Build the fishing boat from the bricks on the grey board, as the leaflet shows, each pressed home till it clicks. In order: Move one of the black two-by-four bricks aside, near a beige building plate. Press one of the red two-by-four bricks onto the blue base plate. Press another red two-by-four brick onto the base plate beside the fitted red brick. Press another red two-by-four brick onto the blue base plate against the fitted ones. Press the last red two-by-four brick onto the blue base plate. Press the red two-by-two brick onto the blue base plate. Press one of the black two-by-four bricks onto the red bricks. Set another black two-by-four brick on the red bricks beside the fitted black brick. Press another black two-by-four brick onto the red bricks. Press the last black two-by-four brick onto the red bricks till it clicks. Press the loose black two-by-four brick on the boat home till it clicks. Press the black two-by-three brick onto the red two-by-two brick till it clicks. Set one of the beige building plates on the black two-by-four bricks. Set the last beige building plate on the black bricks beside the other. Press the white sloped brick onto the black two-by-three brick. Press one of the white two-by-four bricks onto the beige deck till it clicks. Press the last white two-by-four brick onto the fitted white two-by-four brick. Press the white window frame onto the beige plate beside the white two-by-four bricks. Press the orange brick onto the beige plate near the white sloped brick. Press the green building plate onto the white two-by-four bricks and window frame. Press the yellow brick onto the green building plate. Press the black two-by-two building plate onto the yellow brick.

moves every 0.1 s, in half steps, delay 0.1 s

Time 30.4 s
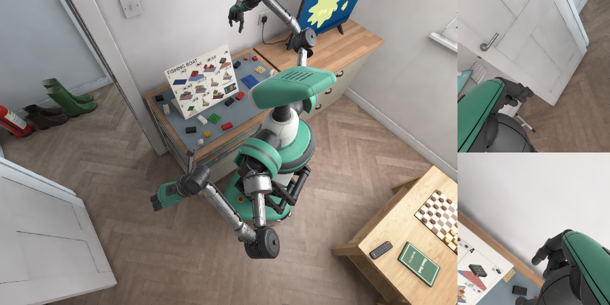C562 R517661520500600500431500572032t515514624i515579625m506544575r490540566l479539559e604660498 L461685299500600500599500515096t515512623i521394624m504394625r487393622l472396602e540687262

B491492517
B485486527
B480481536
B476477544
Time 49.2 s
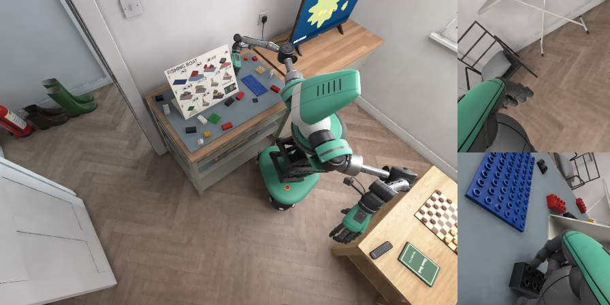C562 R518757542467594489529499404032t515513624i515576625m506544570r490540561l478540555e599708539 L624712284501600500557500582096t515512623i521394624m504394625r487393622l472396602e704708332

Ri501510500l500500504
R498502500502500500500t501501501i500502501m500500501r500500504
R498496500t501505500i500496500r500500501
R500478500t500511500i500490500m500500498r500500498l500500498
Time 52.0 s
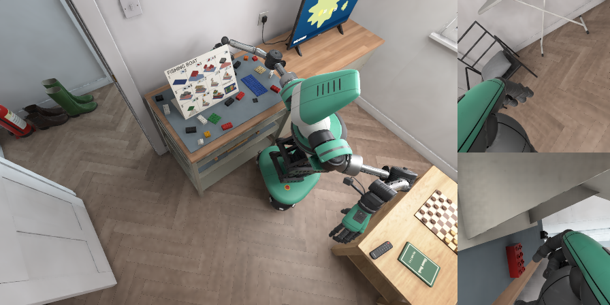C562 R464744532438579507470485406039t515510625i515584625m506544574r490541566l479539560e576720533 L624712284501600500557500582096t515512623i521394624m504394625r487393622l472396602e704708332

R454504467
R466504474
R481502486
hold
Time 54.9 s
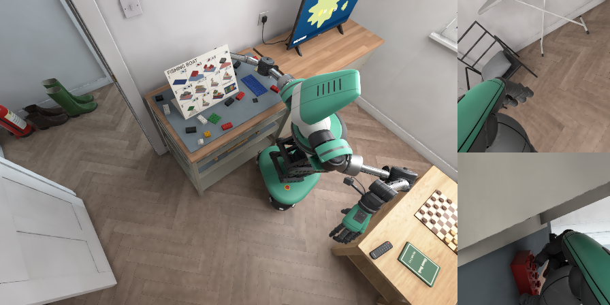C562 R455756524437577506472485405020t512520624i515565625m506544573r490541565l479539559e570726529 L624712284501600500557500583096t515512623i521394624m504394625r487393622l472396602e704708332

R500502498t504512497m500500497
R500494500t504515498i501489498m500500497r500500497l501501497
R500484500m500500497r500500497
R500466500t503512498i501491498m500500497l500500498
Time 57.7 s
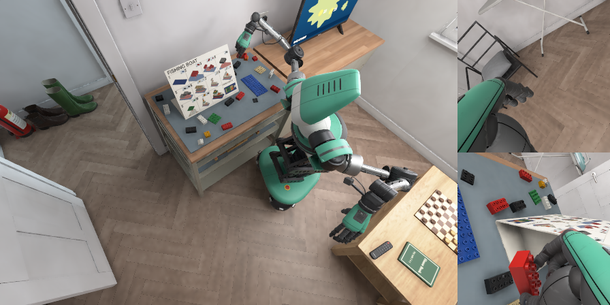C562 R533722541476597503471496405018t512521624i515564625m507545563r490543556l478542551e618711539 L624712284501600500557500582096t515512623i521394624m504394625r487393622l472396602e704708332

R562498385496498482500
R547498382496498482500
R507498384497498484500
R461500390497498484500
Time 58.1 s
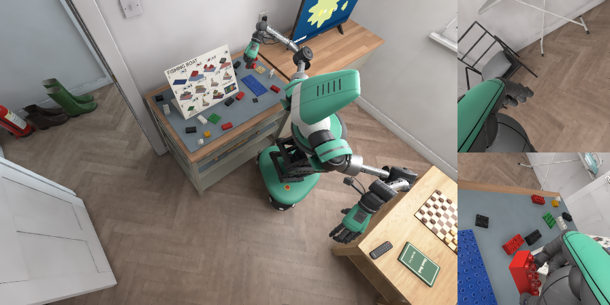C562 R543722517488599502471499404018t512521624i515564625m507545563r490543556l478542551e626711537 L624712284501600500557500582096t515512623i521394624m504394625r487393622l472396602e704708332

R428502407497498484500t502511498i502490497
R415502426497498486500t502512498i502489497
R427500444496498489500t502513498
R447498460496500493500
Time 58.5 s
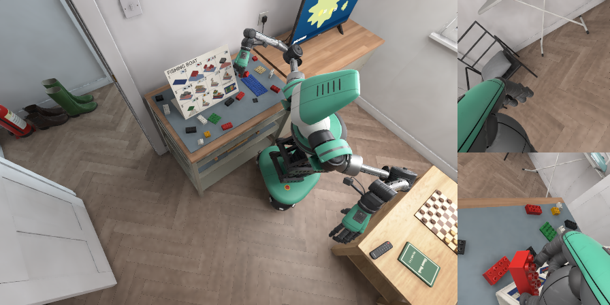C562 R528723500499600501472500404019t512521624i516564625m507545563r490543556l478542551e606709539 L624712284501600500557500582096t515512623i521394624m504394625r487393622l472396602e704708332

R471498479
Rt502511498i501491498
Rt501507499i500495499
R500500500t501505499i500496499m500500501r500500501l501499501
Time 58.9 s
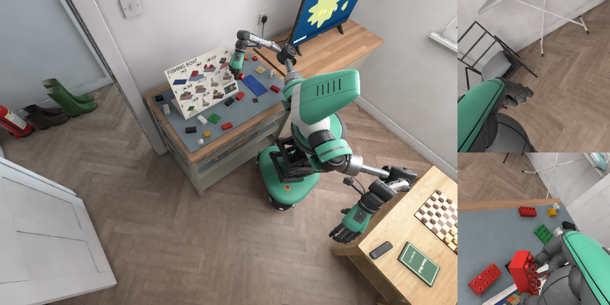C562 R524722498500600500472500404019t512521624i516565625m507545563r490543556l478542551e601710539 L624712284501600500557500582096t515512623i521394624m504394625r487393622l472396602e704708332

R500498500i500495499m500500502r500499502l501499502 L500498500
R502484500e504482501 L502486502500500502500e504488501
R504464501500500502500m500500502e511456502 L504468501e513466503
R507450503e511442504 L506454501498500502500e517444503
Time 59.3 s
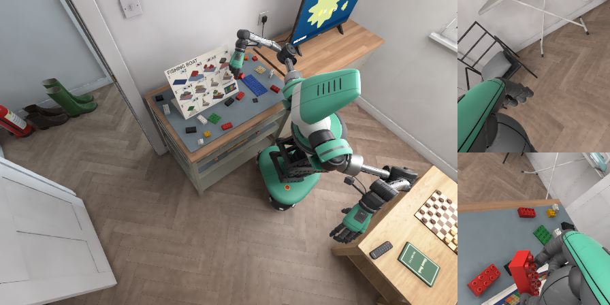C562 R524719498499600500472500404019t512521624i515565625m507545565r490542558l478541552e601706539 L624709284500600500556500583096t515512623i521394624m504394625r487393622l472396602e705705332

R504448501e507442503 L504450501e516434499
R500452500e503444504 L500452500e514430497
R496462499e502446502 L496460499e512432498
R494476499e505446503 L494474499502500498500e512438500
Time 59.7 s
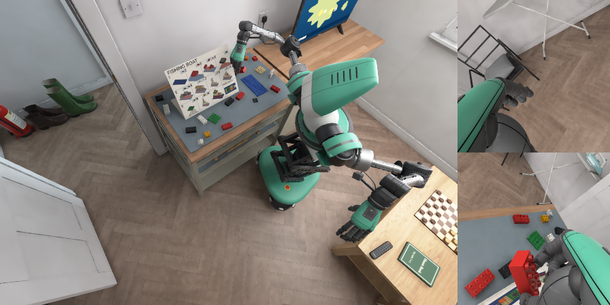C562 R525708498499600500472500404019t512521624i515565625m507545566r490542558l478541553e602694540 L625698284499600499557501582096t515512623i521394624m504394625r487393622l472396602e709690332

R494494499e504466501 L496492499e508460500
R498502498500500500500e500488500
Re498500498
hold
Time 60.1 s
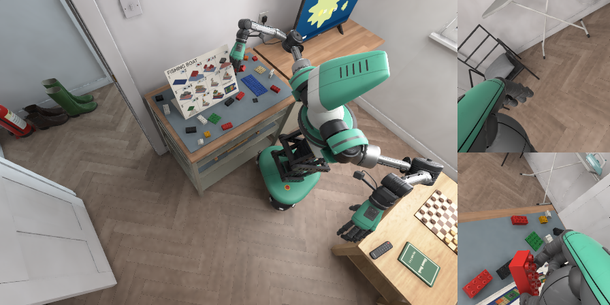C562 R524708498500600500472500404019t512521624i515565625m507545566r490542558l478541553e603689540 L624698284500600500557500582096t515512623i521394624m504394625r487393622l472396602e709685332

R500496500500500500500 L500496500
B499500500
B491502500
B476504501
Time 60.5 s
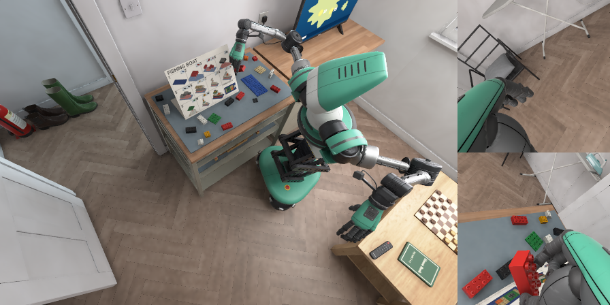C562 R526708498500600500472500404019t512521624i515565625m507545566r490542558l478541553e604690540 L625697284501600500557500582096t515512623i521394624m504394625r487393622l472396602e711685332

B461507501
B451508502
B449509502
B454508501
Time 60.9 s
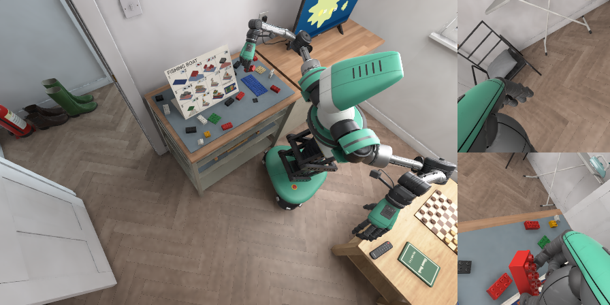C562 R545707499500600500473500404019t512521624i515565625m507545566r490542558l478541553e623690542 L646697286500600500556500583096t515512623i521394624m504394625r487393622l472396602e730685334

B467506500
B484503501
hold
hold
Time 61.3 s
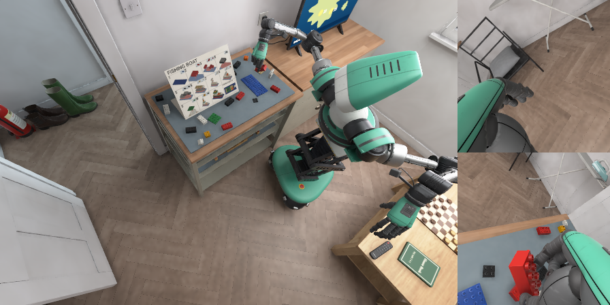C562 R554707500499600500473500404019t512521624i515565625m507545566r490542558l478541553e632690542 L656697287500600500556500583096t515512623i521394624m504394625r487393622l472396602e740685336

hold
hold
hold
hold
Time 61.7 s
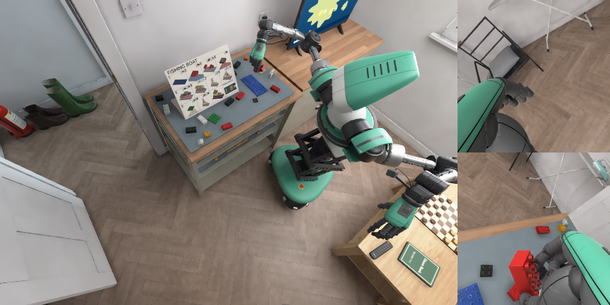C562 R554707500500600500473500404019t512521624i515565625m507545566r490542558l478541553e632690542 L655697286500600500556500583096t515512623i521394624m504394625r487393622l472396602e739685335

hold
hold
hold
R491516486500500510500
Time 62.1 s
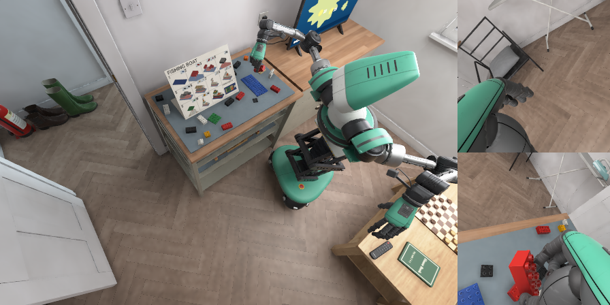C562 R553707500500600500473500404019t512521624i515565625m507545566r490542558l478541553e632690542 L655697286500600500556500583096t515512623i521394624m504394625r487393622l472396602e739685335

R479538466502500520500
R467558448502500530500t500506499i501493498r500500501
R458574435502500540500t500507499i501492498r499500500
R452588426503502546500t501509499i502491498m500500499r500501499l500500499
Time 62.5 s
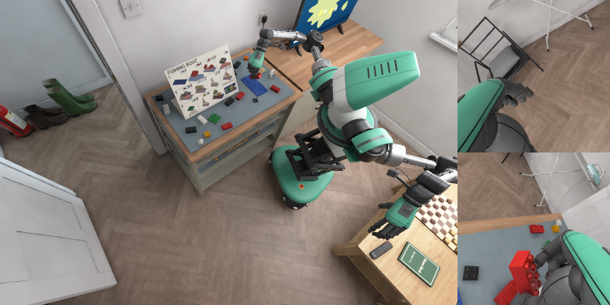C562 R544722487475597502473495404019t511521624i515565625m507545566r490542558l478541553e635688543 L655697286500600500556500583096t515512623i521394624m504394625r487393622l472396602e739685335

R451594420504502548500t502511498i502490497m500500498r500501498
R451594422502500549500t502512498i502489497
R457588429502500547500t502513498i501488497m500500498l500501499
R469574449502500538500i501489497
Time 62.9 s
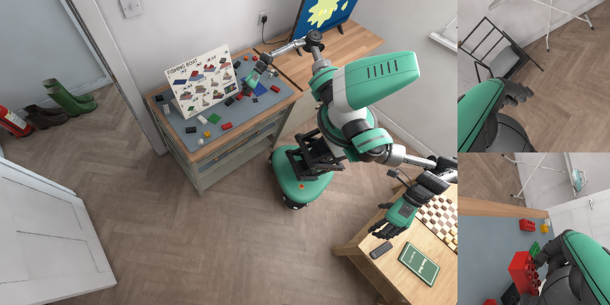C562 R534739473448585504474489404018t511521624i516564625m507545563r490543557l478541551e632690543 L655697286500600500556500583096t515512623i521394624m504394625r487393622l472396602e739685335

R485556466500498529500
R494530483r500500499
R499510494t502511498i501491497
R500502500500500502500t502507499i501495499
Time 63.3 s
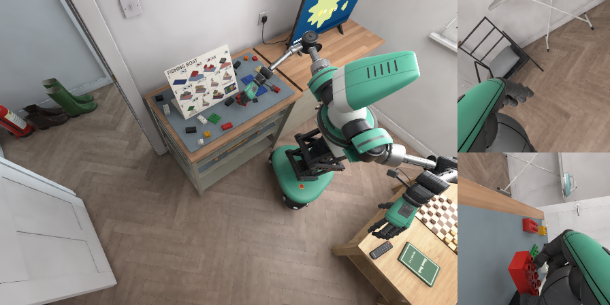C562 R532746469438578503477485404018t511521624i516564625m507545563r490543556l478542551e630691542 L655697286500600500556500583096t515512623i521394624m504394625r487393622l472396602e739685335

Rt502505499i500496499m500500501r500500501l501499501
Rm500500502r500500502 L500500500
R500502500l501499502
R498526500m500500502r500499501
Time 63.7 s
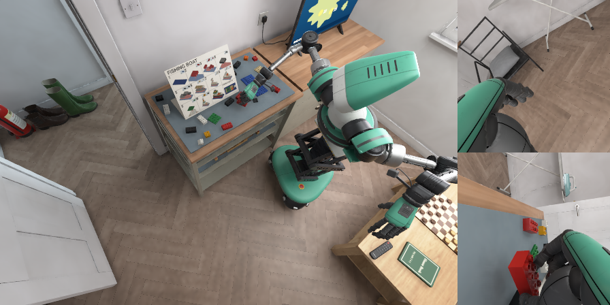C562 R532746469437578503477485404019t512521624i515565625m507544564r490543558l478541552e630691542 L655697286500600500556500583096t515512623i521394624m504394625r487393622l472396602e739685335

R498550500
R500550500
R500534500
R500520502
